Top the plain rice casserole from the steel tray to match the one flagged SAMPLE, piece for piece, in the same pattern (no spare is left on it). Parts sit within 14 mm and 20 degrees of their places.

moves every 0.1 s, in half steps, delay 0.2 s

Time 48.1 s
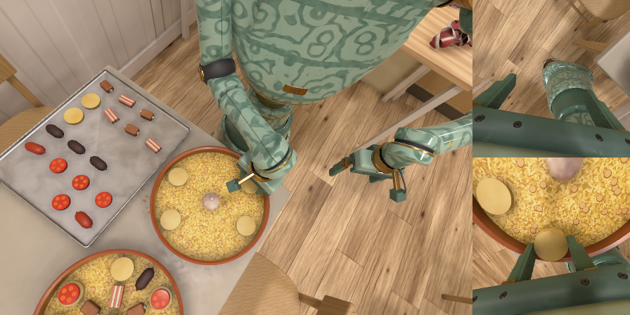C568 R535673296499600500428500570051e507635359 L605660300500600500401500512110e672605328

R497540505e495502512
R499528502e498502507
R500516500e499502504
hold
hold
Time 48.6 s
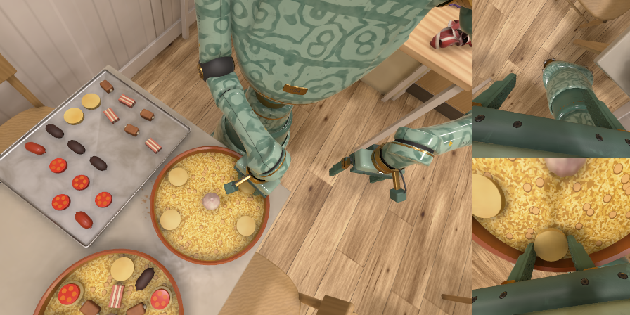C568 R535680296500600500428500570051e506636361 L605660300500600500401500512110e672604328

hold
R498498501500500500510
hold
hold
R500500500
R500490500
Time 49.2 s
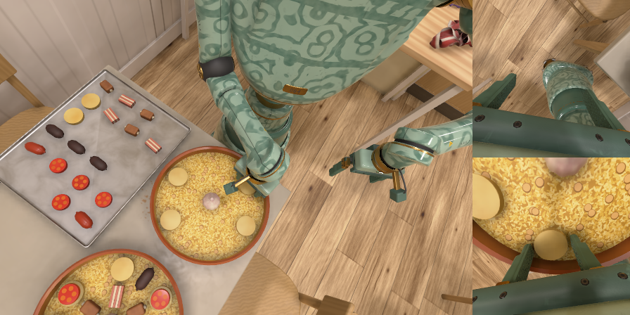C568 R535681296500600500428500570061e506636362 L605660300500600500401500512110e672605328

R500472500
R480462510
R444462531500498500500
R416470548502496499500e409506531
R401480554502496499500e405500545
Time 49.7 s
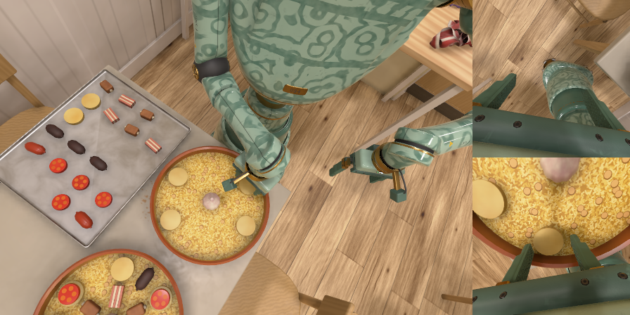C568 R530674299500600499428501569061e499636362 L606660300500600500401500512110e672605328

R397490555502496499500e415496558
R397496555e428492567
R397500555502496499500e435488571
R397500555
R397502555501496502500
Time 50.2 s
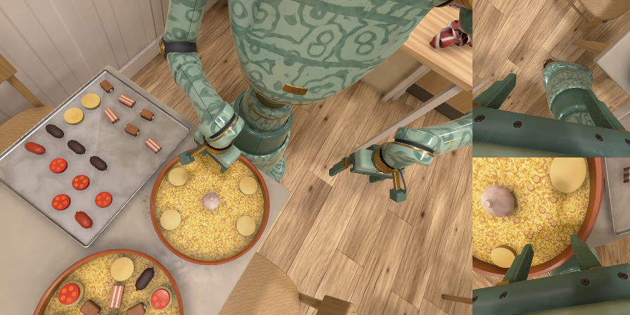C568 R504671313501600499425501567061e479635378 L606660300500600500401500512110e672605328

R397502555501496502500
R397504555501496502500
R397504555501496502500e508486569
R397506555501496502500e536494558
R398508557e545498545
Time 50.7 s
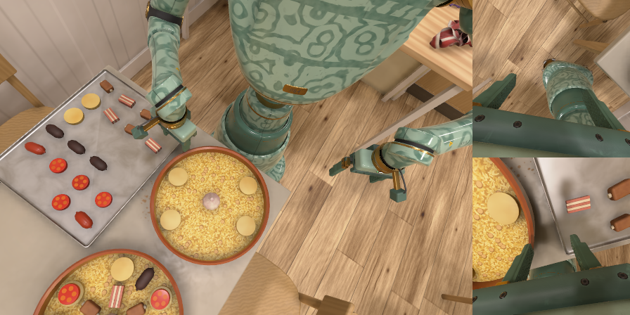C568 R477671327501600499423501564061e473630398 L605660300500600500401500512110e672605328

R398510557502496501500e542502529
R397510555e537506514
R399512555501496502500e531508499
R399512555501496502500e524508489
R399514555501496502500e514510477
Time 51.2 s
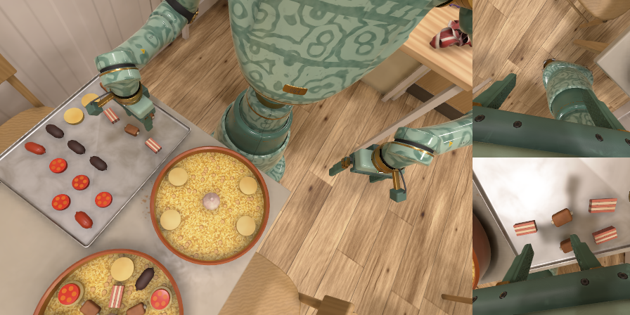C568 R450673341501600499421501561061e483631404 L605660300500600500401500512110e672605328

R399516555e505512467
R401520554501496502500e496514457
R401524554e487512450
R410530549502496501500e485510442
R426540540502496501500e486508437
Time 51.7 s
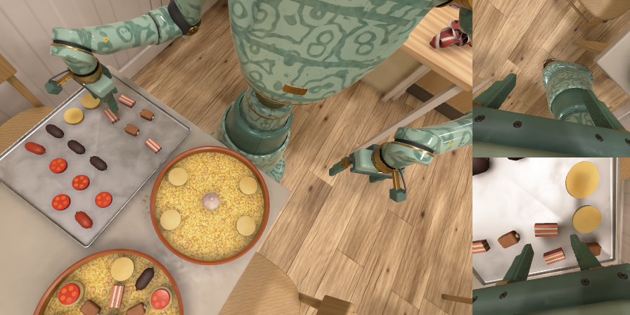C568 R424677356501600499419501558061e483634396 L605660300500600500401500512110e672605328

R452536527500496500500e491506448
hold
R497504503
hold
hold
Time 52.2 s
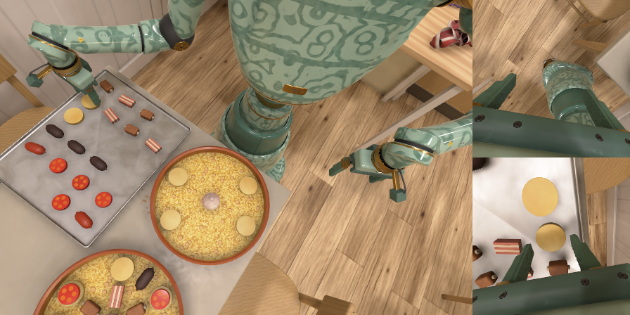C568 R412684362501600499417501556061e480635386 L605660300500600500401500512110e672604328

R499502498
R499504498500500500506
R499516498501500502500e508504479
R499528498e514508463
R501530498e513506465
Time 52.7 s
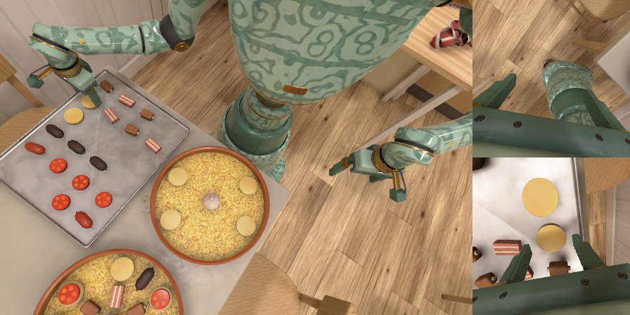C568 R412684362500600500417500556067e480635386 L605660300500600500401500512110e672604328

R500522500
R501512502
R500504500
hold
hold
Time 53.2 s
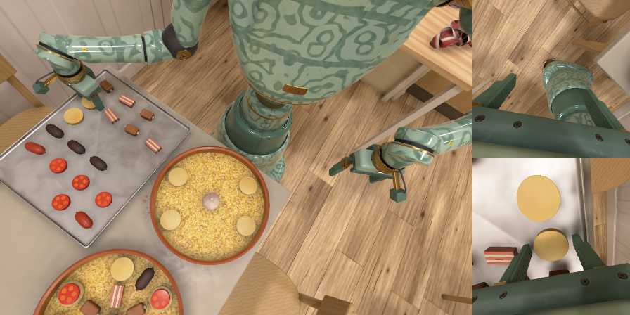C568 R412690362500600500417500556067e483636380 L605660300500600500401500512110e672604328

R500500500500500500481
hold
hold
hold
R500496500
R501482502
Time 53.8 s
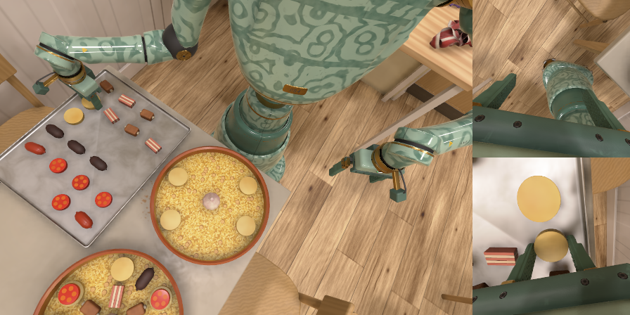C568 R412690361500600500417500556051e483636379 L605660300500600500401500512110e672604328

R506464498
R533454484500498500500
R564452471502496499500
R586460458502496499500
R595468453500496500500
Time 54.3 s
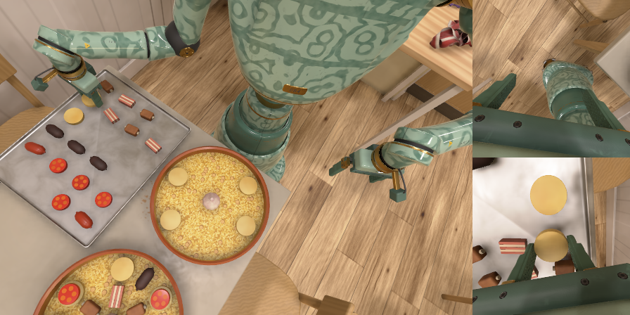C568 R419681358499600501417499555051e486636384 L605660300500600500401500512110e672604328

R597476453499496498500
R599480452499496498500
R599482452499494498500e545498518
R598482450499494498500e523494537
R599486452499496498500e503492545
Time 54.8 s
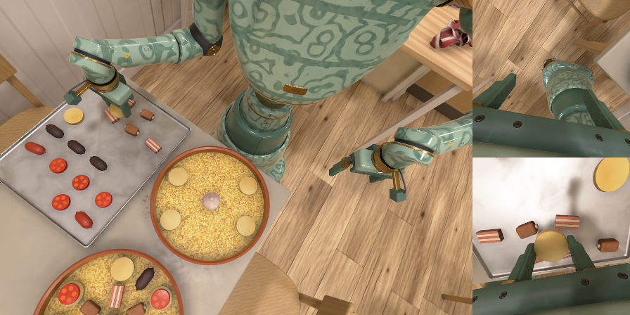C568 R444675346499600500414499552051e501637387 L605660300500600500401500512110e672605328

R599488454499496498500e503494532
R600488452499496498500e503496518
R600488452499494498500e502498506
R599490452499494498500e506500492
R600492452499496498500e509504483
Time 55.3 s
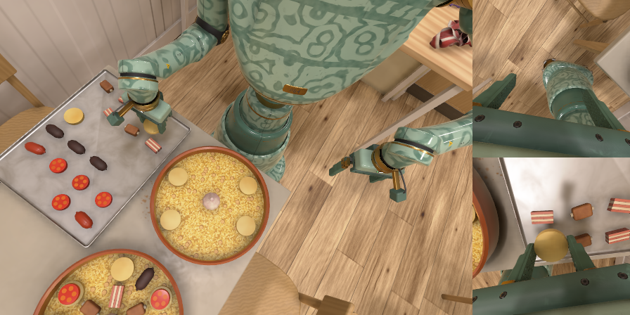C568 R467672334499600500412499548051e503636394 L605660300500600500401500512110e672605328

R600492450499496498500e505504476
R600494450499494498500e498506471
R600496452499494498500e498506465
R597500453500496500500e498506459
R586508458500496500500e498504459
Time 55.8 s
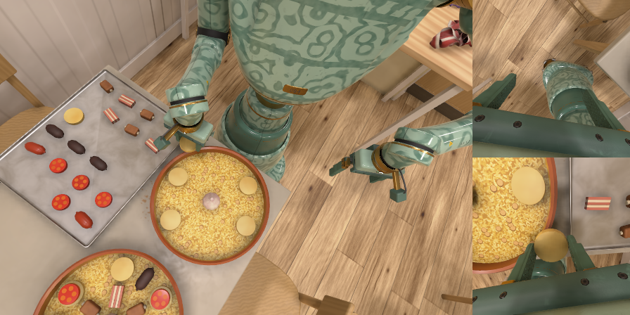C568 R494670321499600500410499544051e504636390 L605660300500600500401500512110e672605328

R571514465499494498500e499502467
R542512479e498500480
hold
hold
hold
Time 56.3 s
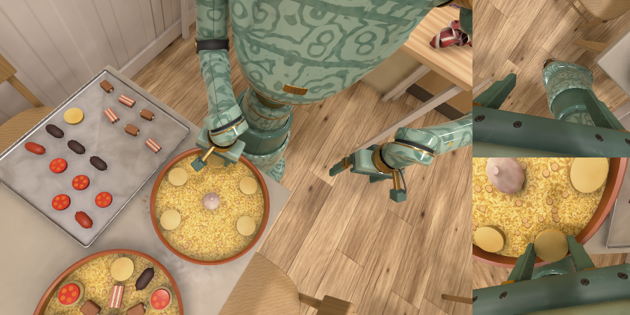C568 R511672312500600501409499541051e503637381 L606660300500600500401500512110e672604328

R498520501e504500507
R498540499e505500511
R498542501e503500512
R498530501e501498510
R498514501498500499500e500498506
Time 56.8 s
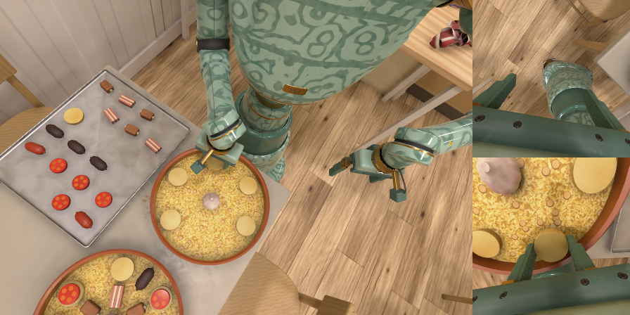C568 R511678312500600501409500541051e504637382 L605660300500600500401500512110e672605328

R500504500e499500504
hold
hold
R500498500500500500510
hold
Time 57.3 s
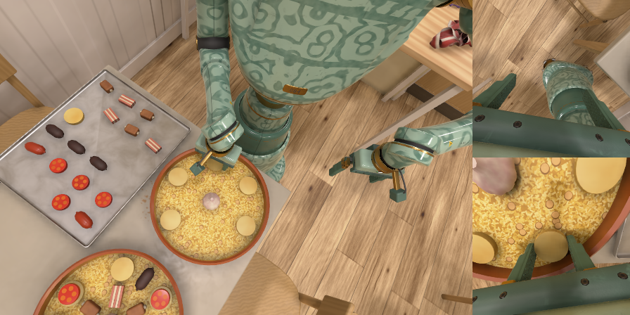C568 R511681312501600500409501541051e504637383 L605660300500600500401500512110e672605328

hold
hold
R500494500
R498470501
R492448502
R460446514
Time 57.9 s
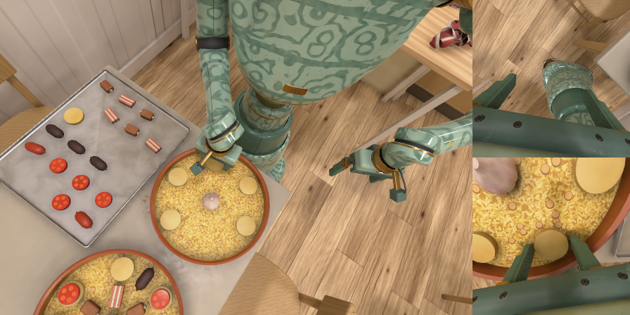C568 R511680312501600500409501541061e503637383 L605660300500600500401500512110e672605328

R424458526
R399476534
R392490536502500501500
R392496536
R392498536
